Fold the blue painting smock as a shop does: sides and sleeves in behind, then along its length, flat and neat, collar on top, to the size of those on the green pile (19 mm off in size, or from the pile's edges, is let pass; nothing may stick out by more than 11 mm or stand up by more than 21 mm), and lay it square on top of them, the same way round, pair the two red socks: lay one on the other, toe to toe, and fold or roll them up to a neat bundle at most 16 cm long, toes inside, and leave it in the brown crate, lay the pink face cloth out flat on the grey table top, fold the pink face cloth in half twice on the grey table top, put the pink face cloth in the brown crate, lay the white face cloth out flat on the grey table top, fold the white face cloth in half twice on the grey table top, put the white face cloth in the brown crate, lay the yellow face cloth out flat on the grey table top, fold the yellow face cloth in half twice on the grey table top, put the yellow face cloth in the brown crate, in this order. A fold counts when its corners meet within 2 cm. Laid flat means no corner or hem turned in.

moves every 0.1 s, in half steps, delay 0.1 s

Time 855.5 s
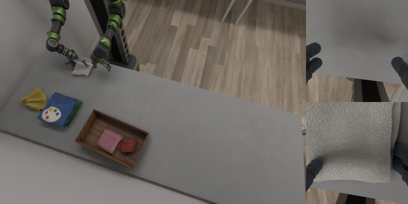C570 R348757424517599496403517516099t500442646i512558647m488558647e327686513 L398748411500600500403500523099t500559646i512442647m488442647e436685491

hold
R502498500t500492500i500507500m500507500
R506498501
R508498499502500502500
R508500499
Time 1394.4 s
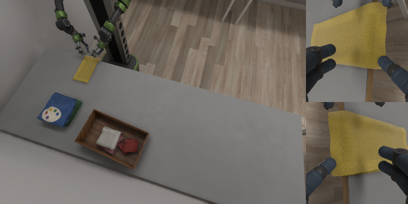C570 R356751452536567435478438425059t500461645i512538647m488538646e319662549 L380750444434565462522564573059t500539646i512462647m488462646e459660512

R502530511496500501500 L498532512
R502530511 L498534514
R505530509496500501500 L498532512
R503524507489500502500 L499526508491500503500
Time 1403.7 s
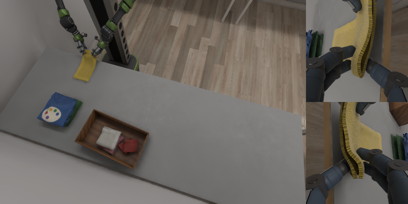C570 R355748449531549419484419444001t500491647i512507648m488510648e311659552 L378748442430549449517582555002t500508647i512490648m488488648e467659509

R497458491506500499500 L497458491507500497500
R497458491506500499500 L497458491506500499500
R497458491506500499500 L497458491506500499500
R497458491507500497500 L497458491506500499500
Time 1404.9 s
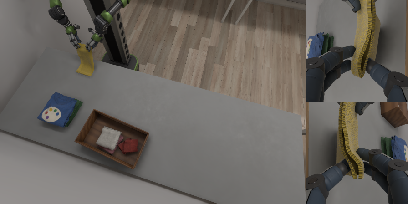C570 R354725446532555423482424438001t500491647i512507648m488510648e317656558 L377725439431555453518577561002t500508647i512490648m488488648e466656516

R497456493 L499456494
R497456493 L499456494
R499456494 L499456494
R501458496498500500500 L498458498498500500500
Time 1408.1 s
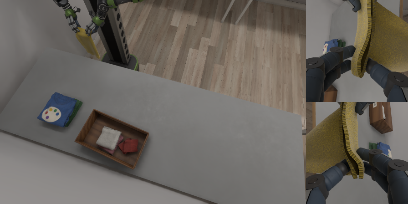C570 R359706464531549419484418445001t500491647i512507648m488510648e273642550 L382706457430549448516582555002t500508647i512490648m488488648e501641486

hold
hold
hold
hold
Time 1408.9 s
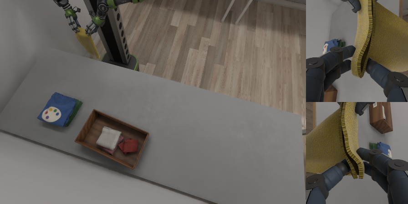C570 R359706464531549418484418445001t500491647i512507648m488510648e272642549 L382706457430549448516582555002t500508647i512490648m488488648e501641485

hold
R502506502502500500500 L502506502502500498500
R501514504504500499500 L502514502504500499500
R501520504506500499500 L501518504506500499500
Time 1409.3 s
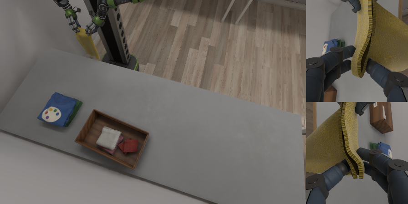C570 R360706464531549419484419444001t500491647i512507648m488510648e272642549 L382706457430549449517582555002t500508647i512490648m488488648e501641485

R501520504507500497500 L501520504506500499500
R501520506506500499500 L501520506507500497500
R503520507507500497500 L501520506507500497500
R501520504507500497500 L501520504509500497500
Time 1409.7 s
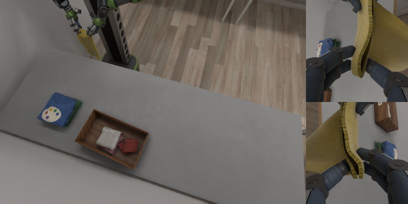C570 R360710465532552421483421441001t500491647i512507648m488510648e274643551 L383710458430552450517579558002t500508647i512490648m488488648e500642489

R501522504507500497500 L501522504509500497500
R500526502508500499500 L502526502509500497500
R500530500508500499500 L500532500507500497500
R500536498509500497500 L500536498507500497500
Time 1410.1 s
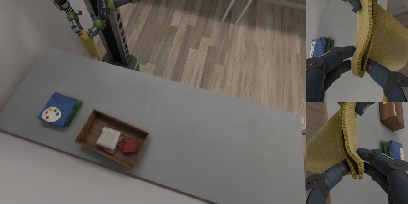C570 R360714465532555423482424438001t500491647i512507647m488510648e278644553 L383715459431555453519576562002t500508647i512490648m488488648e498643493

R500538498509500497500 L498536498509500497500
R501536496509500497500 L498536498509500497500
R499536496509500497500 L499536496508500499500
R499538496509500497500 L501538496509500497500
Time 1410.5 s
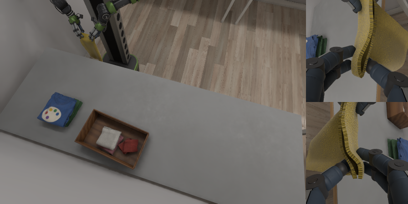C570 R360721465533558426480427434001t500491647i512507647m488510648e286647557 L383721458432558456519573566002t500508647i512490648m488488648e493646501

R498536498507500497500 L501536496509500497500
R498524500 L498524498
hold
R500502498502500500500
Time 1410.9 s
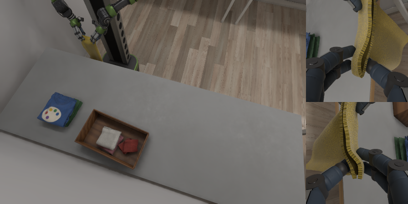C570 R360727465534560428479430432001t500491647i512507647m488510648e293649559 L383727458433561458520570569002t500508647i512490648m488488648e487648507

hold
hold
hold
hold
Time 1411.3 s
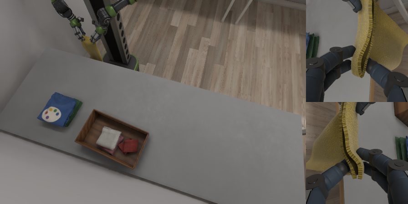C570 R360727465534561428480430431001t500491647i512507647m488510648e293649559 L383727458433561458520570569002t500508647i512490648m488488648e487648507

hold
hold
hold
hold
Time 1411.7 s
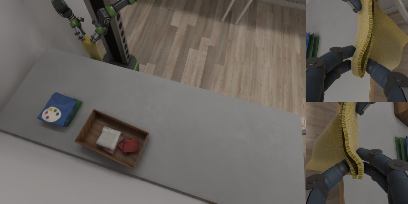C570 R360727465534561428480430431001t500491647i512507647m488510648e293649559 L383727458433561458520570569002t500508647i512490648m488488648e487648507

hold
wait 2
R497512491504500499500 L497512491504500499500
R494524485507500497500 L496524485509500497500
R494532479511500496500 L494532479511500498500
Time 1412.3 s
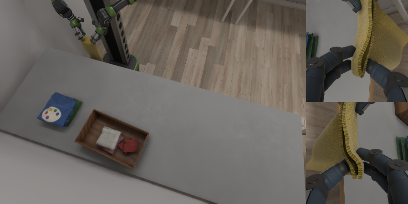C570 R360728464534562429479431430001t500491647i512507647m488510648e295649560 L382728457433562459521569570002t500508647i512490648m488488648e486649508

R494534479511500496500 L494534479511500498500
R494534477511500496500 L494534477511500496500
R494534477511498498500 L492534476511500496500
R492534476513500498500 L492534476511500496500
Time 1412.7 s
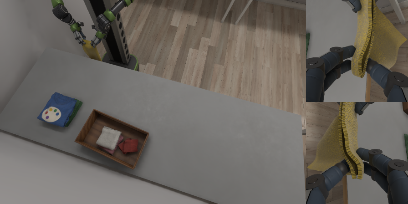C570 R358734460536565433478436426001t500491647i512507647m488510648e308653560 L381734453434565463522564574002t500508647i512490648m488488648e474653515

R494532477513500498500 L494532477511500496500
R492526474513500496500 L493526472513500496500
R491520472513500496500 L491520470513500496500
R489516468513500496500 L491518468513500496500
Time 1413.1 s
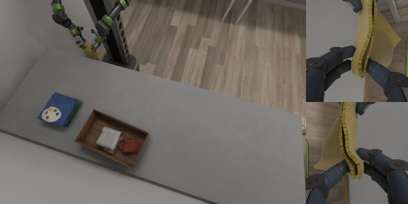C570 R357740456537569438477442422000t500491647i512507647m488510648e317658556 L380740449435569468523558578002t500508647i512490648m488488648e464658514

R490516466513500496500 L489516468513500496500
R490516466513500496500 L490516466513500496500
R490516466513500496500 L490514466513500496500
R489514468513500496500 L490514466513500496500
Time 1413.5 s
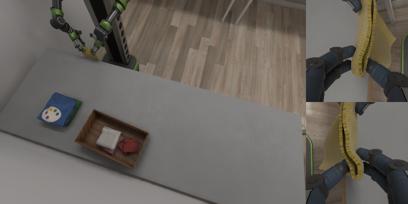C570 R355743449539573444475450417000t500491647i512507647m488509648e325663546 L378743442437573474524550583002t500508647i512490648m488488648e454663509

R489514468513500496500 L489514468513500496500
R491514468513500498500 L489516468513500496500
R491516468513500498500 L491516468513500496500
R491516468513500496500 L491516468513500496500
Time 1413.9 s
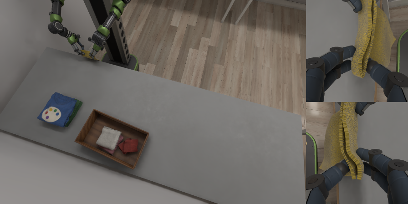C570 R354746444540576449475456414000t500491647i512507647m488509648e326666540 L376746437438576480525544586002t500508647i512491648m488488648e449666504

R489514468513500496500 L491514468511500494500
R489510468511500496500 L489512468511500496500
R491508468511500498500 L489508468509500495500
R491506470509500497500 L491506470509500497500
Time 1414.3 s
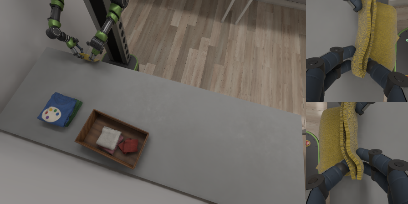C570 R352748439542579455474463411000t500491647i512507647m488509648e328669530 L375748432440579485526537589001t500508647i512491648m488488648e443669496

R491506470509500497500 L491504470509500497500
R491504470509500497500 L491504470511500498500
R491504468511500498500 L491504470509500495500
R491506470511500498500 L491506470509500495500
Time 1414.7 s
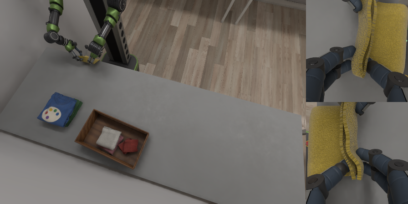C570 R350749432544581460473470409000t500491647i512507647m488509648e327670519 L373750425442581490527530591001t500508647i512491648m488488648e437670487

R491504470509500497500 L491504470509500497500
R491504470509500497500 L491504470509500497500
R491504470509500497500 L491504470509500497500
R491506472509500497500 L491504472509500497500
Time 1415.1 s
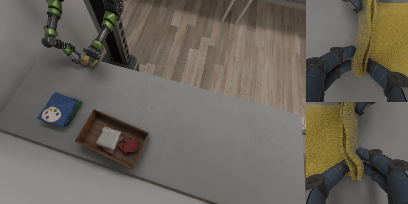C570 R349751427545582464473475407000t500491647i512507647m488509648e327671513 L372751421443582494527525593001t500508647i512491648m488488647e434671481

R491504472509500497500 L491504470509500497500
R491504470509500497500 L491504470511500498500
R491504470511500498500 L491504470511500498500
R491504470509500497500 L491504470509500497500
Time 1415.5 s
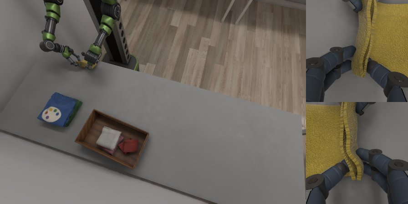C570 R347752422547583469472480406000t500491647i512507647m488509648e326671504 L370752415444583499528519594001t500508647i512491648m488488647e431671473

R491502470508500499500 L491502470507500497500
R491500470506500499500 L491502470507500497500
R491500470506500499500 L491500470507500497500
R491500470507500497500 L493500470507500497500
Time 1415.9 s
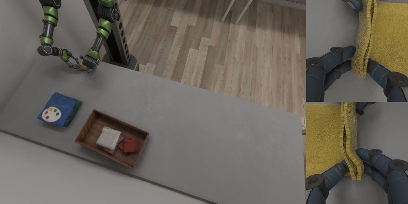C570 R346752416547584473472485405000t500491647i512507647m488509648e325670495 L368752409446584503528514595001t500508647i512491648m488488647e427670465

R491500470509500497500 L493500470507500497500
R491500470509500497500 L491502470507500497500
R491500470506500499500 L491500470507500497500
R491502470506500499500 L491500470507500497500
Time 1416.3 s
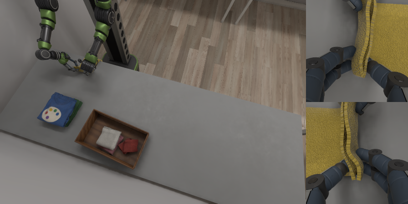C570 R344753411549584477472491404000t500491647i512507647m488509647e323668485 L367753404447584507528510595001t500508647i512491648m488488647e423668456

R491500470506500499500 L491500470507500497500
R491500470507500497500 L491500470509500497500
R491500472507500497500 L491500472
R492500474 L492500474
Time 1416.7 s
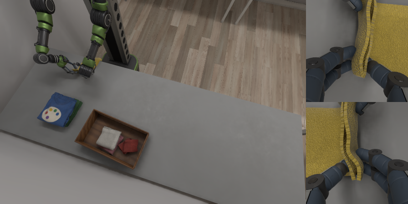C570 R342753405550584481472495404000t500491647i512507647m488509647e322665476 L365753398448585511528505596001t500508647i512491648m488488647e420665447

R492500476 L494500477
R494498479498500502500 L494498479498500500500
R493498481 L493498481
R495498481498500502500 L493498481498500502500
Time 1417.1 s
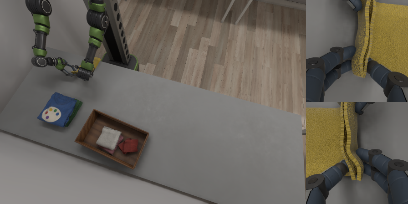C570 R341753400550584481472495404000t500491647i512507647m488509647e320662468 L364753393448585511528505596001t500508647i512491648m488488647e417662440

R494498479498500502500 L494498479498500502500
R494498479498500502500 L494498479496500501500
R494500479496500501500 L494500479
R493498481494500501500 L495500481494500501500
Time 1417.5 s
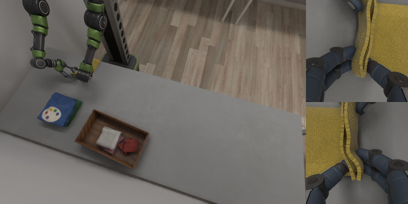C570 R340753396549585480472494404000t500491647i512507647m488509647e319659462 L362753389448585510528507596001t500508647i512491648m488488647e415659434

R495498483491500503500 L495498481491500503500
R495498483491500503500 L495498483491500503500
R495498483491500505500 L495496483491500503500
R495498483491500503500 L495498483491500503500
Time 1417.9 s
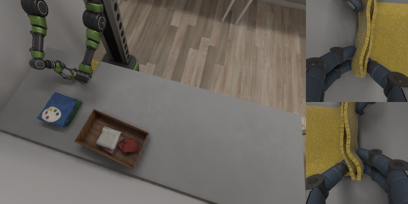C570 R338753392548584476472488405000t500491647i512507647m488509647e319658461 L361754385446584506528512595001t500508647i512491648m488488647e414657432

R495498483489500502500 L495498483489500502500
R495498483489500502500 L495498481489500502500
R495498483491500505500 L495498483491500503500
R496498489493500503500 L498498489493500503500
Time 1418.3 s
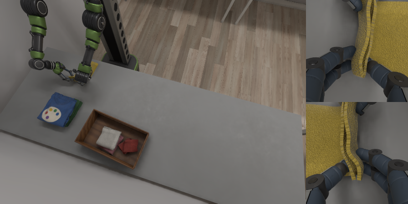C570 R337754388547583471472482406000t500491647i512507647m488509647e319657460 L360754381445584501528517594001t500508647i512491648m488488647e414657432

hold
hold
hold
hold
hold
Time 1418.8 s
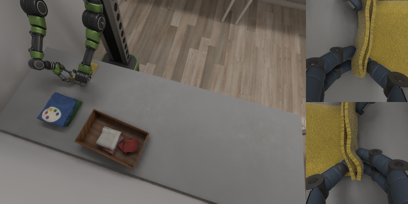C570 R337754387546583470473481406000t500491647i512507647m488509647e319657460 L360754380444583500528519594001t500508647i512491648m488488647e414657432

R501496504 L499496504
L501496506
hold
hold
R501498504
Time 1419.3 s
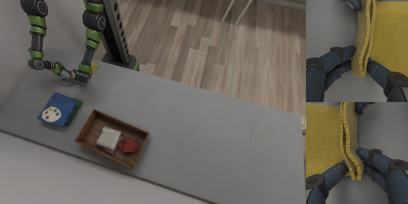C570 R337753388546583470473481406000t500491647i512507647m488509647e319658461 L360753381444583500528519594001t500508647i512491648m488488647e414658433

hold
hold
R503490507496500501500 L503490507496500501500
R506482513491500503500 L506482513491500503500
R507476519489500504500 L507476519487500504500
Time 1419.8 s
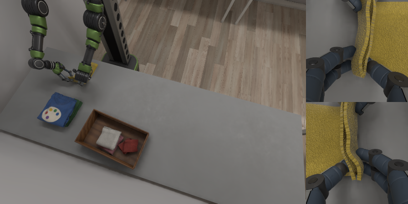C570 R337753388546583469473480406000t500491647i512507647m488509647e319658462 L360753381444583499528520594001t500508647i512491648m488488647e415658434

R508474522487500504500 L506472521487500504500
R507474519487500504500 L507472519487500504500
R507474517487500504500 L507474517487500504500
R507476519487500502500 L507478519489500504500
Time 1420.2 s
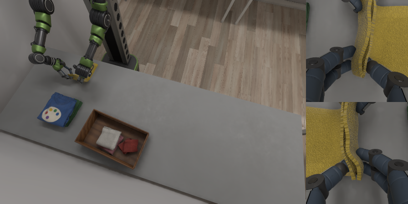C570 R338748391544582462473472408000t500491647i512507647m488509648e321664474 L361748384443581492528528592001t500508647i512491648m488488647e419664445

R508478524489500502500 L508480522489500504500
R510480526489500502500 L510480526489500502500
R512480526489500502500 L509480528489500502500
R512480526489500502500 L509480528491500503500
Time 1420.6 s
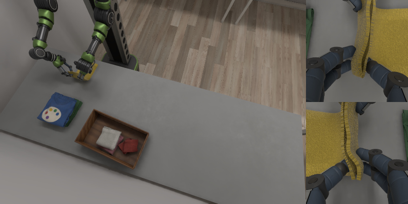C570 R340744395543580457474466410000t500491647i512507647m488509648e323668484 L363744388441580487527535590001t500508647i512490648m488488647e423668455

R512480526489500502500 L510480526491500505500
R510480526489500502500 L510480524491500505500
R510480526491500503500 L510480524491500505500
R511486528489500502500 L512486526489500504500
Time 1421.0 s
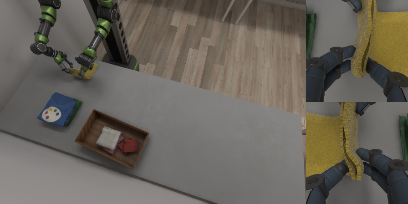C570 R342741399541577452474459412000t500491647i512507647m488509648e325670493 L364741392439578482526540588001t500508647i512490648m488488647e426670463

R513492531489500504500 L511492530487500504500
R513496533487500504500 L513496533487500504500
R513496533487500504500 L513496533487500504500
R513496533487500504500 L513496531487500504500
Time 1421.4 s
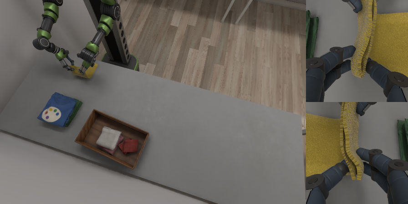C570 R344739404539575447475453415000t500491647i512507647m488509648e326671502 L366739397438575477525547585001t500507647i512490648m488488648e430671472

R513496533487500504500 L511496530489500504500
R513498533487500504500 L511496530489500504500
R513498533487500502500 L513498531487500504500
R511504530487500502500 L513504529487500504500
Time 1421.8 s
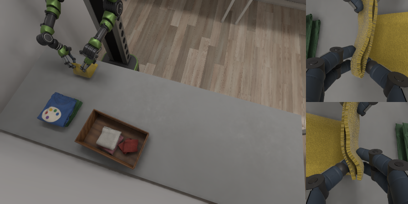C570 R346739410538571441476446420000t500491647i512507647m488509648e327671514 L368739403436571471524554580001t500507647i512490648m488488648e435671482

R511508528487500504500 L511508528487500504500
R511514528487500504500 L511514528487500504500
R511514528487500504500 L511514528485500504500
R511516528485500504500 L512514526485500504500
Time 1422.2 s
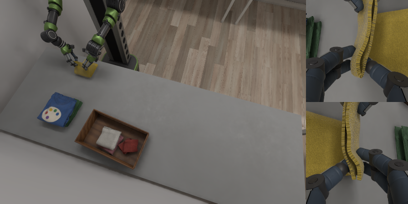C570 R348741415536567435478439424000t500491647i512507647m488509648e327670521 L370741408434567465522561576001t500507647i512490648m488488648e438670489

R511516530485500504500 L512514526487500504500
R511516530485500504500 L511516528487500504500
R511514528487500504500 L512516526487500504500
R510516526489500504500 L510516526487500504500
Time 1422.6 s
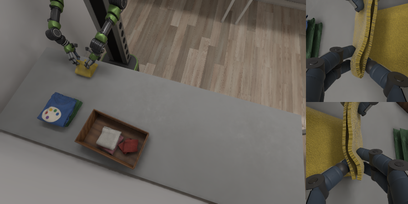C570 R350744420535562430479432430000t500491647i512507647m488509648e327669528 L372744412433562460521568570001t500507647i512490648m488488648e441669496

R510516524489500504500 L510518524489500504500
R508520524489500504500 L508520522489500502500
R508520524489500502500 L508520522491500503500
R508522524491500503500 L509520520491500503500
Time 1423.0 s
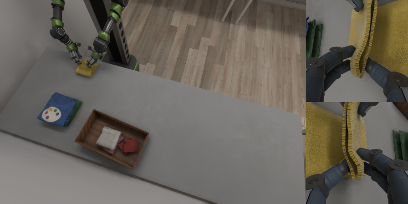C570 R351747423534559426480428434000t500491647i512507647m488509648e326668532 L374747415432559457520572566001t500507647i512490648m488488648e443668499

R508518522491500503500 L507518519491500503500
R506512515 L506514515
hold
hold
